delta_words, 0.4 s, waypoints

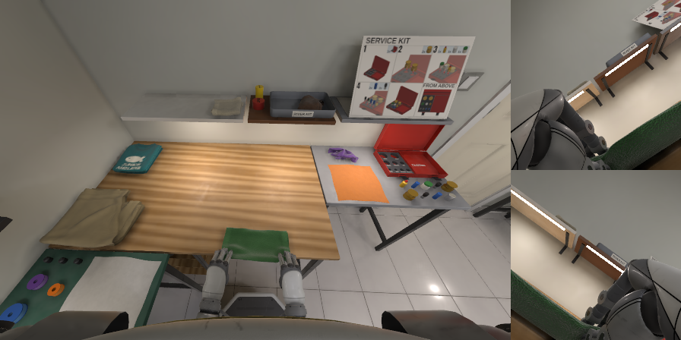R 103 698 183, -1 58 81, -1 -81 58, 1, tips 16 38 135, 26 54 136, 4 56 136, -11 51 131. L -105 698 194, 9 58 81, -7 81 -58, 1, tips 16 -37 135, 26 -55 136, 6 -55 137, -11 -51 131. Base. Head 0 48. Camera 738, 0 74 67, 100 0 0

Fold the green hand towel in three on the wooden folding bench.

R right 1 up 23 away 11 tipnear 7 close 1t507547474i492473486m501484491r500500500 L up 23 away 12 tipnear 7 close 1t506455475i491527486m499517490r500500500 B500500500
